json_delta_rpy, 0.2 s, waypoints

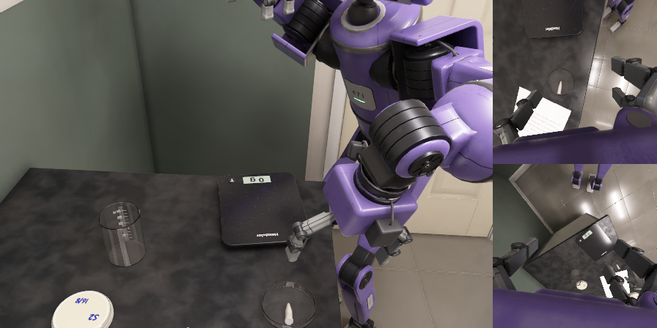R 410 -49 1318, 0 0 -100, 0 100 0, 128. L 587 343 1072, 0 -31 -95, -91 39 -13, 128. Camera 1000 628 1568, -53 -63 -57, -76 65 0

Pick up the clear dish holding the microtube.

{"right": {"position": {"x": -0.2, "y": -0.4, "z": 0.0}, "rotation": {"roll": 0.0, "pitch": 0.1, "yaw": 0.0}}, "left": {"position": {"x": 21.6, "y": -13.0, "z": -23.0}, "rotation": {"roll": 4.5, "pitch": 1.3, "yaw": 3.1}}}
